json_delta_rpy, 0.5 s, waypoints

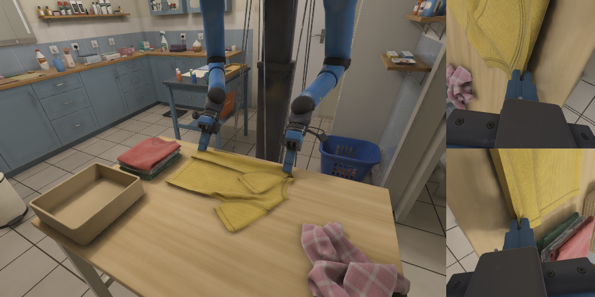R 345 -150 828, 65 0 -76, 76 0 65, 4. L 341 188 827, 64 0 -77, -77 0 -64, 4. Base. Camera 951 287 1284, -74 -42 -53, -46 88 -5

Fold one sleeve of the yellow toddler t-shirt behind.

{"right": {"position": {"x": -0.2, "y": 0.0, "z": -0.1}, "rotation": {"roll": 0.0, "pitch": -0.1, "yaw": 0.0}, "grip": 0.18}, "left": {"position": {"x": -0.1, "y": 0.0, "z": 0.8}, "rotation": {"roll": 0.0, "pitch": -0.1, "yaw": 0.0}, "grip": 0.20}, "base": {"forward": 0.0, "left": 0.1, "turn_left": 0.0}}
